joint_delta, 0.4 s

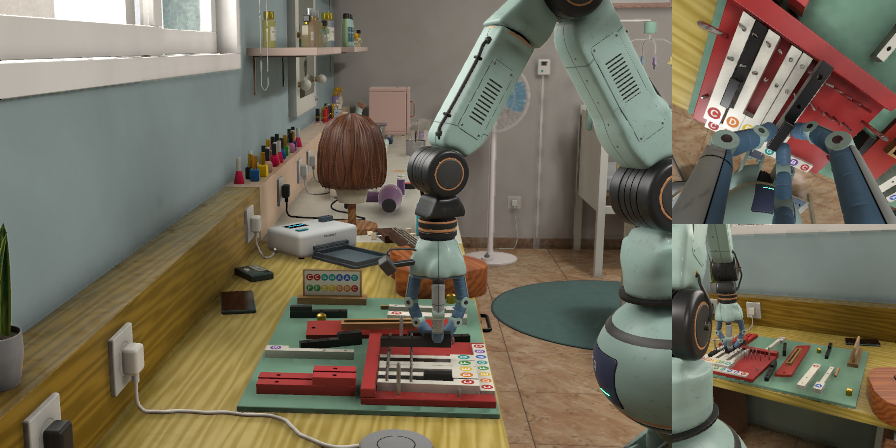R joints -22 13 126 -6 32 116, 326 140 84, -1 1 -100, 1 -100 -1, 18, tips 0 -18 147, 14 9 147, -15 8 147. Torso joints 196. Base. Camera 371 1483 521, 8 -98 -20, -100 -8 -1

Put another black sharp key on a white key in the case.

R499513500488488501485t500505498i499497498m502496499
